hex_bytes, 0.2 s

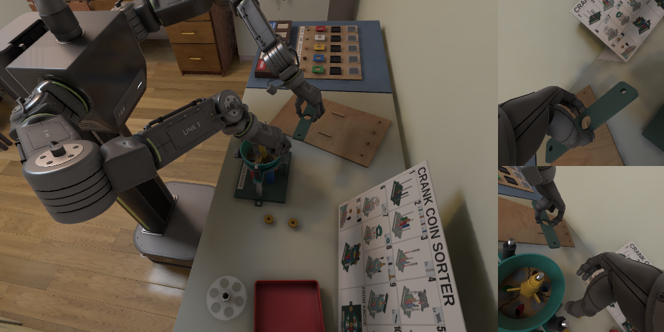R 0 549 447, 0 100 0, 100 0 10, 47, tips 13 10 104, 20 69 106, 5 69 105, -8 34 55, -18 33 50. L 123 603 623, 2 100 -1, -91 2 42, 31, tips 13 -17 104, 20 -60 106, 5 -60 105, -8 -36 47, -18 -35 43. Base. Camera 1556, -8 80 59, 99 10 0

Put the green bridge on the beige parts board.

96A7847FE7F380B8166B480080080080080080080080080080080080080080080062372796B80680D89ACDC7F680E8018008008008057F580C800800800800800800800800800
